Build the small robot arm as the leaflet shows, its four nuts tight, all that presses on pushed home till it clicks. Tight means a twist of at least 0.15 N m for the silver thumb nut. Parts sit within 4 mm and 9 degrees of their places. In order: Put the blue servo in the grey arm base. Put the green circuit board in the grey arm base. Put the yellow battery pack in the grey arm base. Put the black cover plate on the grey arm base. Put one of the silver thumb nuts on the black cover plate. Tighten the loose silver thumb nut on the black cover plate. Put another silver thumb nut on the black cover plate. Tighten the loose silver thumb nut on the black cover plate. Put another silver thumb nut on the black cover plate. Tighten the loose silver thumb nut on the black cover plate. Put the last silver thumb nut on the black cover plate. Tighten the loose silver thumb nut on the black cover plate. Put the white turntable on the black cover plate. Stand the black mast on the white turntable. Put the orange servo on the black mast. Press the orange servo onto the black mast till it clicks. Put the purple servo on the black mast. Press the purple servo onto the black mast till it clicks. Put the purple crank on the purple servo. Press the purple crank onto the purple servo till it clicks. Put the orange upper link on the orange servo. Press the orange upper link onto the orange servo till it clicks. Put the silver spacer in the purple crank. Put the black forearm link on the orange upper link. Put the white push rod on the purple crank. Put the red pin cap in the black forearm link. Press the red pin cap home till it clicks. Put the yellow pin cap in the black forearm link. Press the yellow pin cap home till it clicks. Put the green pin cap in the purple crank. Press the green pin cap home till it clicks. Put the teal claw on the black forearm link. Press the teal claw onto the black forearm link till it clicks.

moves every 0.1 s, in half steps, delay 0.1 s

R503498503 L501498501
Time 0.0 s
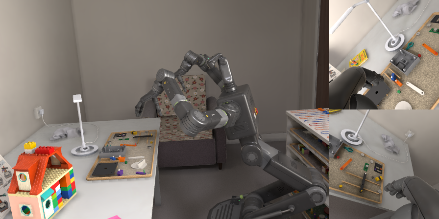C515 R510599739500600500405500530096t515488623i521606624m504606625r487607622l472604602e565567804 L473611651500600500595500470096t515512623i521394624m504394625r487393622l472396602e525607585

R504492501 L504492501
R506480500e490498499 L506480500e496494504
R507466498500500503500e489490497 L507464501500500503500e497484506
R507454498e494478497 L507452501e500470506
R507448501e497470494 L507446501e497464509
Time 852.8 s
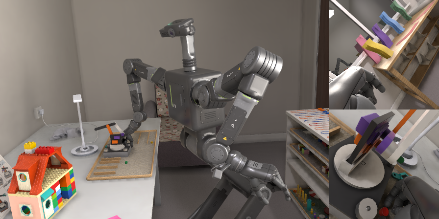C515 R427679709500600500400500505008t518530606i518564608m506544574r490540566l479539560e448557727 L577637469544589492423542548035t515488624i515419625m507456574r490459566l478461560e573538496

Rt500502500i501495500
Rt500502500i500495500
Rt500499499i500499499
Rt500502498i500498498m500500498r500500498l500500499
Rt501504498i501497498m500500497r500500497l500500497
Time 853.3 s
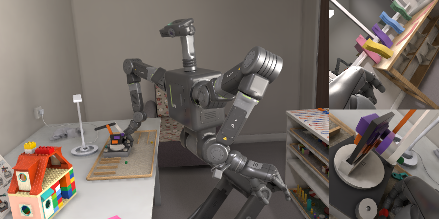C515 R427679709500600500400500505004t518532607i518558608m506544574r490540566l479539560e448557727 L577637469544589492423542548035t515488624i515419625m507456574r490459566l478461560e573538496

Rm500500497l501500497
Rt500504498i500495498m500500497r500500497
Rt500504498m500500497r500500497l501501497
R499496501i501494498m500500497
R499490501t500504498m500500497r500500497l500500498
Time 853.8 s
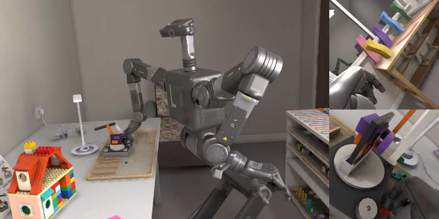C515 R427679709500600500400500505003t518533606i518559608m506544569r490540562l479539556e448557727 L577637469544589492423542548035t515488624i515419625m507456574r490459566l478461560e573538496

R499482499m500500497l500500498
R499478499m500500497r500501497l500500498
R499478499
R499478501i501494497m500501497r500501498l500501498
R499486501
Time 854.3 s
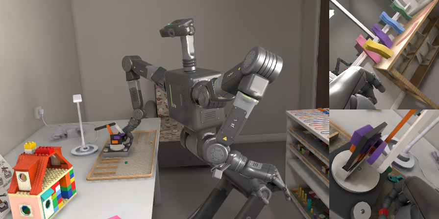C515 R427675709500600500400500505003t518533606i519558608m506544565r490541558l479540552e447552725 L577637469544589492423542548035t515488624i515419625m507456574r490459566l478461560e573538496

R499494499
Rr499501499l500501499
hold
hold
R499490501496500502500
R499482501487504502500
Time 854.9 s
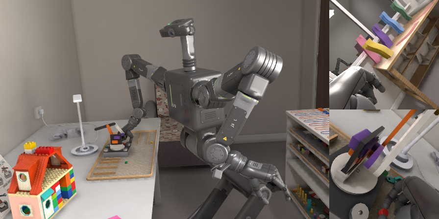C515 R427673709500600499400500505003t518533606i519558608m506545563r490542556l478542551e447550724 L577637469544589492423542548035t515488624i515419625m507456574r490459566l478461560e573538496

R499480504476506502500
R502482507468510502500
R503484508463512504500
R503484508462512502500
R504486507462510499500
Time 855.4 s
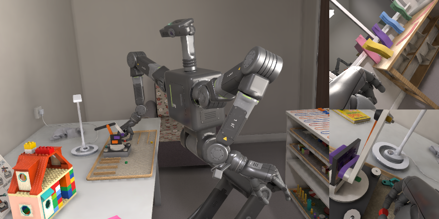C515 R428669709496597475401499512003t518533606i519558608m506545563r490542556l478542551e454547728 L577637469544589492423542548035t515488624i515419625m507456574r490459566l478461560e573538496

R503486508462510499500
R502486507460510498500
R499484507459510497500e504508507
R494480506460510495500
R490480504463510492500
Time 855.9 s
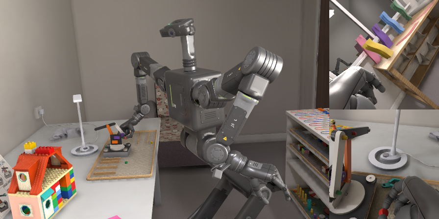C515 R428664710493583444402506520003t518533606i519558608m506545563r490542556l478542551e459548733 L577637469544589492423542548035t515488624i515419625m507456574r490459566l478461560e573538496

R484476502462510491500
R480474500463508490500
R475470501463508487500
R469466498463510487500
R463462495464510485500
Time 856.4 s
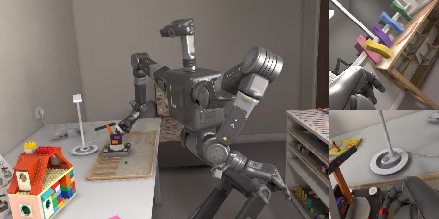C515 R424657710494561421405521523003t518533606i519558608m506545563r490542556l478542551e459550733 L577637469544589492423542548035t515488624i515419625m507456574r490459566l478461560e573538496

R459456491463510484500
R456452488463510484500
R454450487464510485500
R457452484464510488500
R464454480463510490500e493502496
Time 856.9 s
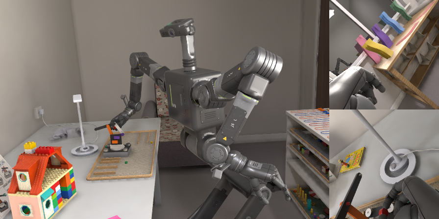C515 R413644707493533406411540521003t518533606i519558608m506545563r490542556l478542551e458548731 L577637469544589492423542548035t515488624i515419625m507456574r490459566l478461560e573538496

R474462472462508494500
R484474468466508498500
R491486463476506499500
R494494466487504499500
R497498477
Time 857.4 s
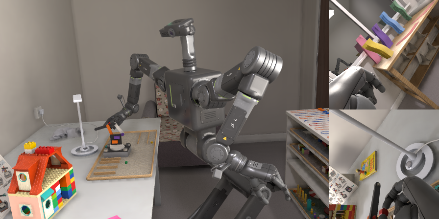C515 R409636700488508401414548515003t518533606i519558608m506545563r490542556l478542551e458551732 L577637469544589491423543548035t515488624i515419625m507456574r490459566l478461560e573538496

hold
hold
hold
R498498496
R498498493
R498498490
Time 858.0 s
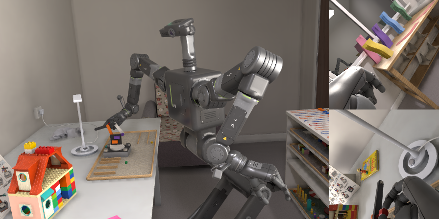C515 R408636697487506401414549514003t518533606i519558608m506545563r490542556l478542551e458551733 L577637469544589491423543548035t515488624i515419625m507456574r490459566l478461560e573538496

R500498489
hold
hold
hold
R497500497499496501500
R496500496497494500500
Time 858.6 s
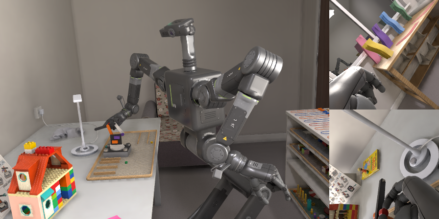C515 R408636695487506401414549514003t518533606i519558608m506545563r490542556l478542551e458550732 L577637469544589492423542548035t515488624i515419625m507456574r490459566l478461560e573538496

R496500496497496500500
hold
hold
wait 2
R500502500497500500500
R499502499
